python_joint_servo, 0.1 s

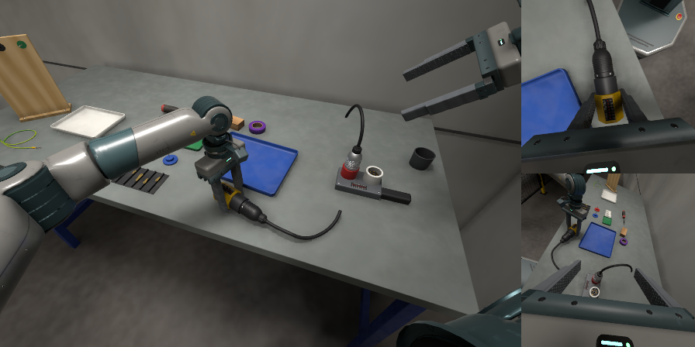R joints -3 75 42 110 -72 86 -36, 498 -511 1128, 57 49 -66, 76 -62 19, 128. L joints 77 3 -83 81 -97 92 108, 578 -109 842, -10 -6 -99, -53 85 0, 54. Torso joints 658. Camera 131 -32 1386, 67 -24 -70, -35 -94 0
right.servo_j([-0.057, 1.317, 0.729, 1.917, -1.261, 1.497, -0.624])
right.gripper.move(0.128)
left.servo_j([1.350, 0.049, -1.442, 1.405, -1.700, 1.611, 1.893])
left.gripper.move(0.054)
torso.move(0.658)

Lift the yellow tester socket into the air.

right.servo_j([-0.047, 1.280, 0.666, 1.965, -1.278, 1.379, -0.632])
left.servo_j([1.387, 0.063, -1.411, 1.432, -1.674, 1.631, 1.922])
left.gripper.move(0.044)
